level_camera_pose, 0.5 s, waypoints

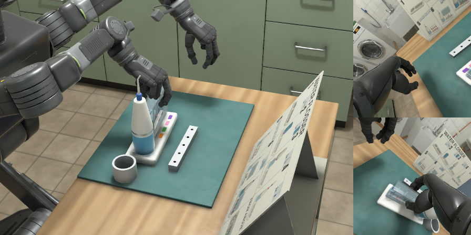R -90 839 1213, 2 100 -2, 96 -2 -28, 28, tips 15 23 124, 23 66 125, 6 66 125, -10 43 56, -22 42 51. L 38 815 1364, -1 100 1, -89 -1 45, 21, tips 15 -29 124, 24 -64 125, 6 -64 125, -10 -40 66, -22 -39 60. Base. Camera 954, -2 60 80, 100 4 0
R477710553502600498596498472028t500500500i500500500m500500500r500500500l500500500 L510704591499600501411499545021t500500500i500500500m500500500r500500500l500500500 B500500500

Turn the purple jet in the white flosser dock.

R477712553502600498596498472013t501515497i499492498m500493498r500499500 Li500499500r500501499
